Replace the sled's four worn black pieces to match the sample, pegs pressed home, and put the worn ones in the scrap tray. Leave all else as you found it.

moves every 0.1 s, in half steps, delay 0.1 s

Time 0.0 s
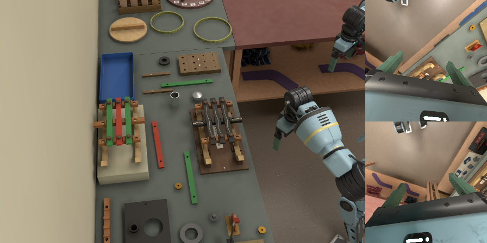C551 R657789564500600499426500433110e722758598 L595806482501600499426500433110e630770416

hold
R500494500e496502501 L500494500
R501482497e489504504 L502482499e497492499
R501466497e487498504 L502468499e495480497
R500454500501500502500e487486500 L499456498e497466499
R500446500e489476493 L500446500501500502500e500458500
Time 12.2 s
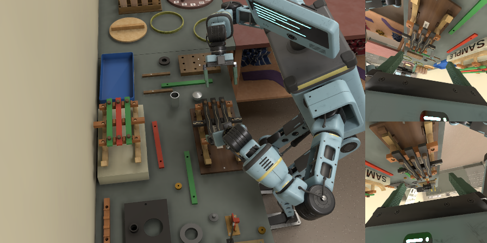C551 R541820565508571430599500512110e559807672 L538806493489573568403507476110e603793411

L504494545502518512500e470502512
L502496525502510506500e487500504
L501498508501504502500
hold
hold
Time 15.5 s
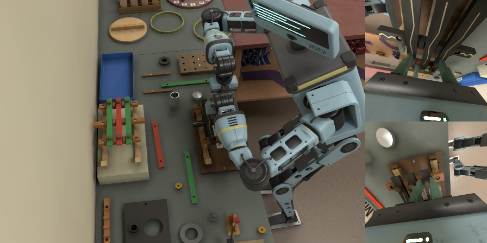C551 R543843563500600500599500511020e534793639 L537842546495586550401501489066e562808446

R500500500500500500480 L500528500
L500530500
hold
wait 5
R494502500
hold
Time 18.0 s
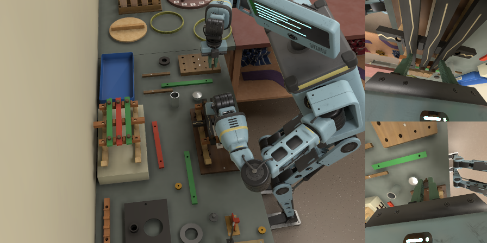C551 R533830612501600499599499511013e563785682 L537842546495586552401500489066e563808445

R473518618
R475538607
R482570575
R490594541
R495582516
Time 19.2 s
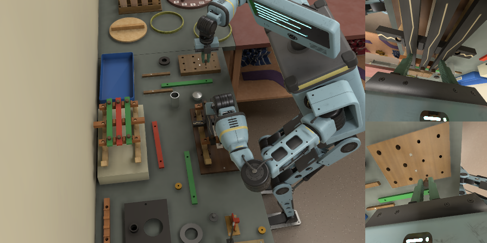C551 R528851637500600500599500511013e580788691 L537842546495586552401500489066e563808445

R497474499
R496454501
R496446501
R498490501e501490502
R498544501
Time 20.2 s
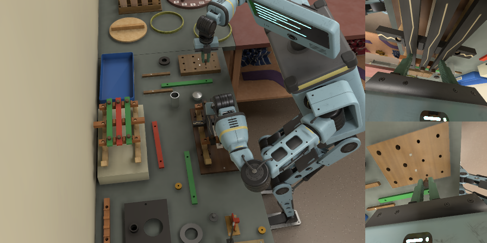C551 R528851636501600500599499511013e580788691 L537842546495586552401500489066e563808445

R498500501
hold
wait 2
R501514502
R503528503
R501534504
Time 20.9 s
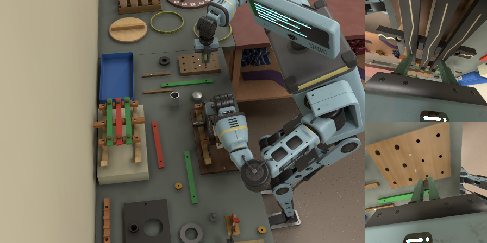C551 R528854637501600500599499511013e580788691 L537842546495586552401500489066e563808445

R498532501
R498528501
R500524500
R498516501
hold
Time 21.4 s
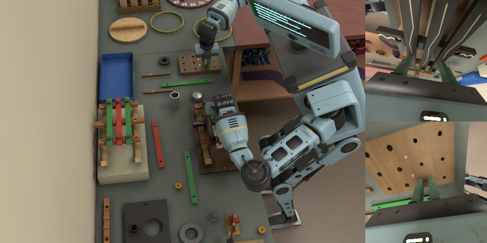C551 R529860637500600500599500511013e580790691 L537842546495586552401500489066e563808445

hold
hold
R497500499500500500510
R497500499500500500506
hold
R498502501
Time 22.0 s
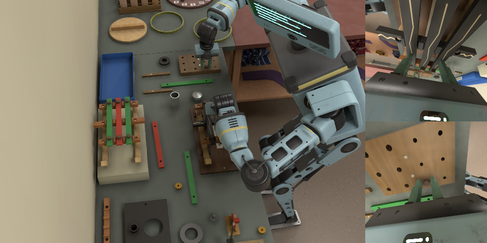C551 R529860637500600500599500511019e580790691 L537842546495586552401500489066e563808445

hold
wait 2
R498484501
R497462499
R497434484
R500418462
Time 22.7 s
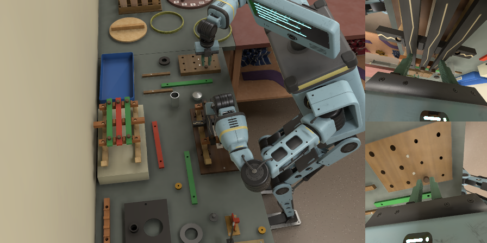C551 R529852635500600500599500511019e580788691 L537842546495586552401500489066e563808445

R503436425e451492478
R506466393
R505482379
R506484374
R508482374
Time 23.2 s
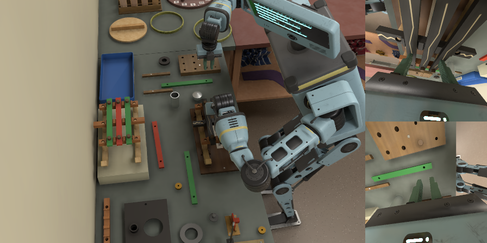C551 R531841607501600500599499511019e559790678 L537842546495586552401500489066e563808445

R506482376e411504405
R504482377e419500398
R506484376e427498389
R508484380e438498385
R507486391e452492396
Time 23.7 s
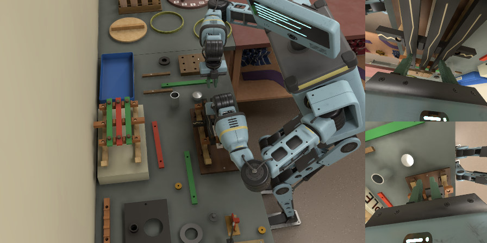C551 R533836573501600500599499511019e538790649 L537842546495585552401500489066e563808445

R502494422e471496423
R500504454
R498506482
R499504496
hold
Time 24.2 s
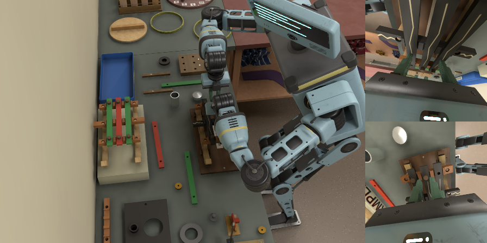C551 R534835561501600500599499511019e533790637 L537842546495586552401500489066e563808445

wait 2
R496512501
R496522501
R496526501
R496526501
R498526501
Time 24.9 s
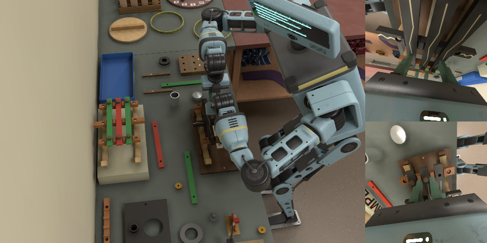C551 R534839561501600500599499511019e534793638 L537842546495585552401500489066e563808445

R498522501
hold
R497504499500500500481
hold
hold
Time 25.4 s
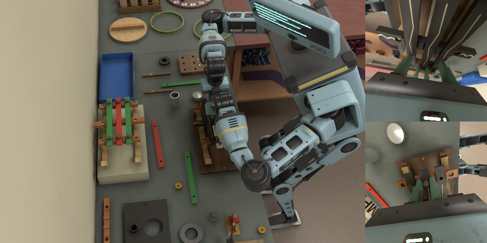C551 R534843561501600500599499511014e534794638 L537842546495586552401500489066e563808445

R498502501
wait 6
R498494501
R498486501
R498474501
R499464503
R497450511
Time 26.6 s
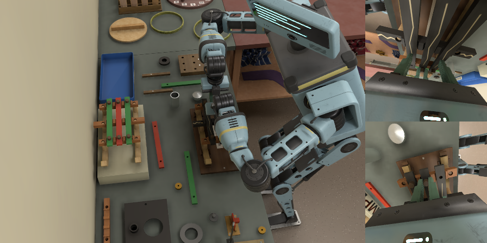C551 R534839561501600500599499511013e534792638 L537842546495585552401500489066e563808445

R497446528
R492464568
R488490607e541488602
R487502624e557492618
R487502624e568494613
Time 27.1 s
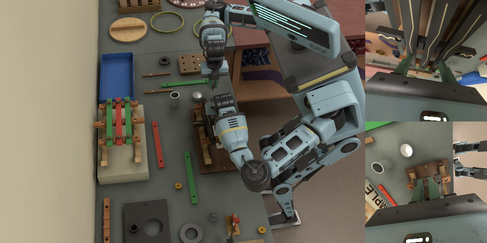C551 R532830579501600499599499511013e542787658 L537842546495585552401500489066e563809445

R489502621
R487502622
R489502623
R489500623
R487502622
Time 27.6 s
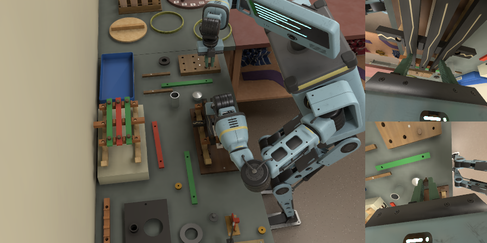C551 R530830613501600499599499511013e566786683 L537842546495585552401500489066e563809445

R487506622
R487520618
R490540606
R492570574
R494592540
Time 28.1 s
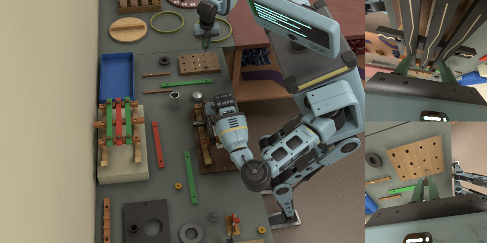C551 R528836644500600499599500511013e587784694 L537842546495586552401500489066e563809445

R496580514
R499550503
R497524499
hold
hold
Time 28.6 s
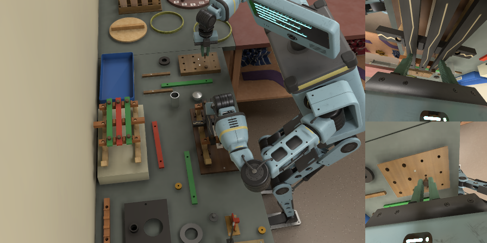C551 R528851648500600500599500511013e587786694 L537842546495585552401500489066e563809445

hold
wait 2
R497516499
R497530499
R497534499
R498530501e496498499
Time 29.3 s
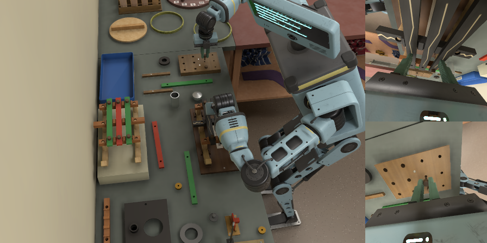C551 R527855647500600500599500511013e586787694 L537842546495585552401500489066e563809445

R498528501
R498524501
R500516500
R498506501
hold
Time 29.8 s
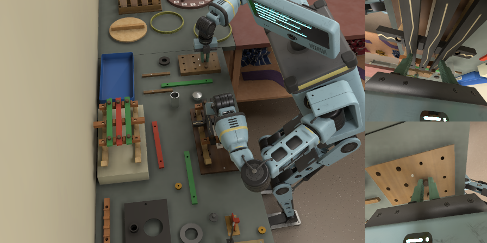C551 R528860648500600500599500511013e586788693 L537842546495585552401500489066e563809445

hold
R498502501500498500510
R498502501500498500506
hold
hold
hold
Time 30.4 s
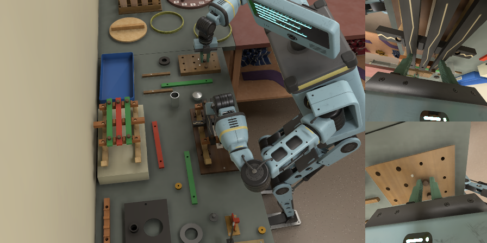C551 R528861648500600500599500512019e586788693 L537842546495585552401500489066e563809445

hold
R496484499
R497462497
R498436486
R497420470
R495438432
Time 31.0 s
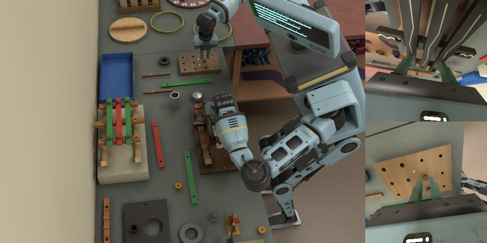C551 R527850645500600500599500511019e585785693 L537842546495585552401500489066e563809445

R494470395
R492486378
R492488378e406516444
R494488378e405510432
R494488378
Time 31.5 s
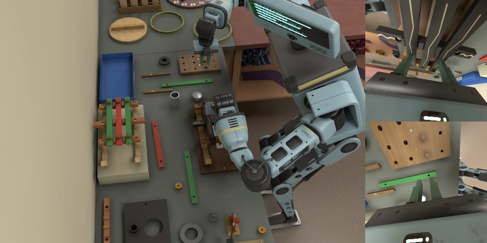C551 R526842616500600500599500512019e562790680 L537842546495585552401500489066e563809445

R494488378
R494488378
R492488378e426502400
R493488380e435496397
R494488384
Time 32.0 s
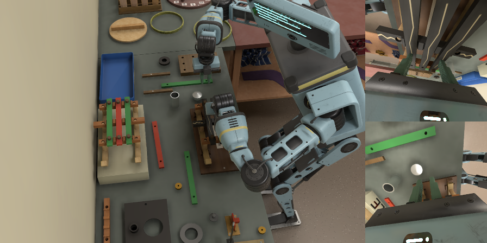C551 R525838582501600500599499512019e540791653 L537842546495585552401500489066e563808445

R495490392
R495492420
R495496451
R496498480
R496500495
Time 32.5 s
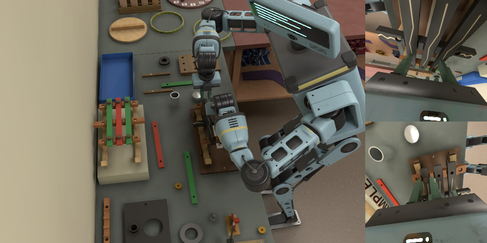C551 R524835560501600500599499512019e533791635 L537842546495585552401500489066e563808445

hold
R498502501
hold
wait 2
R496512501
R496522501
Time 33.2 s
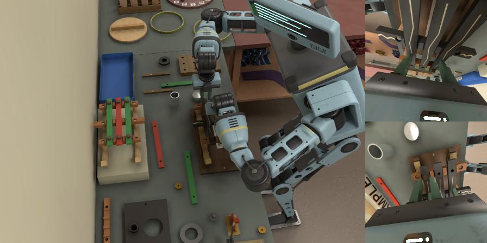C551 R524835560501600500599499512019e533791636 L537842546495585552401500489066e563808445

R496526501
R498526501
R498524501
R498520501
R498512501
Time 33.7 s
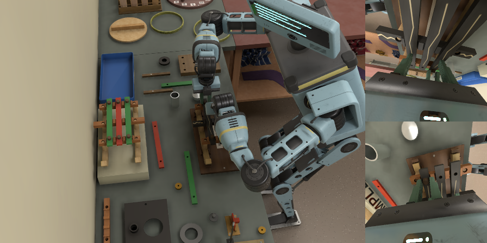C551 R524842560501600500599499512019e534795636 L537842546495585552401500489066e563808445

R498506501500500500481
hold
hold
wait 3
R498494501
R498484501
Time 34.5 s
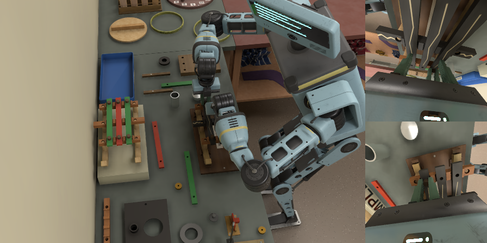C551 R524843560501600500599500512013e534795636 L537842546495585552401500489066e563808445

R498472501
R498460501
R499446509e497464509
R498444526
R496466566
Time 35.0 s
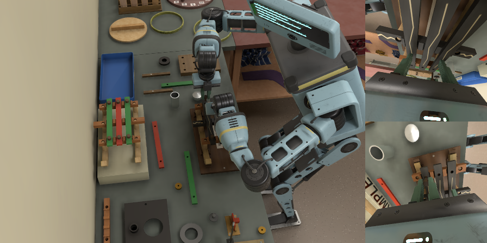C551 R524832563500600500599500512013e534789638 L537842546495585552401500489066e563809445

R498490604
R499500622
R502502623
R501502621
R499502620e574488594
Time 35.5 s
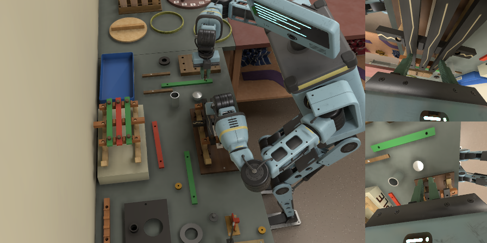C551 R525830591500600499599500512013e544788661 L537842546495585552401500489066e563809445

R499502620e583484589
R499500622
R499500622
R499504622501502497500
R499502620
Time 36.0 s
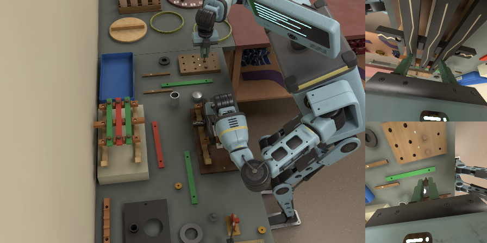C551 R526830628501600499599499511013e573785688 L537842546495585552401500489066e563808445

R499504620
R499520616
R498542604
R498570572
R498590539
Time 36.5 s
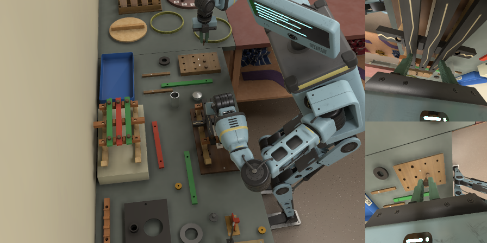C551 R526839657501600499599499511013e591783696 L537842546495585552401500489066e563808445

R498578513
R499550503
R497524499
hold
hold
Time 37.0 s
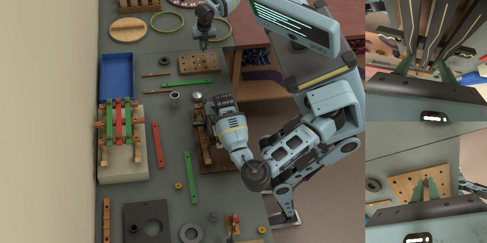C551 R526851659500600500599500511013e592784696 L537842546495585552401500489066e563808445

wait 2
R498516501
R496530501
R496536499
R496532499
R498530501
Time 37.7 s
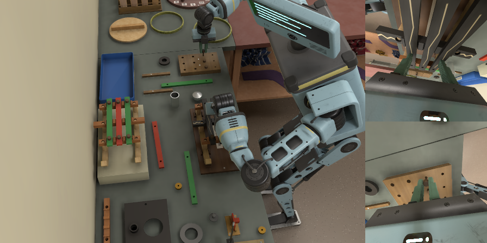C551 R526857659501600500599499511013e590786695 L537842546495585552401500489066e563808445

R500524500
R498514501
R498506501
hold
hold
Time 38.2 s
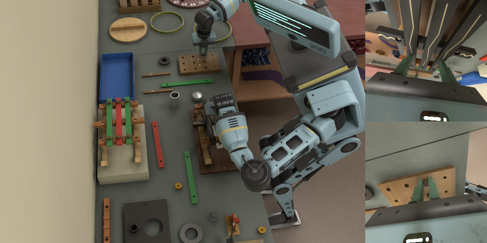C551 R526861659501600500599499511013e590786695 L537842546495585552401500489066e563808445

R497502499500500500510
R497502499500500500506
hold
R498500501
hold
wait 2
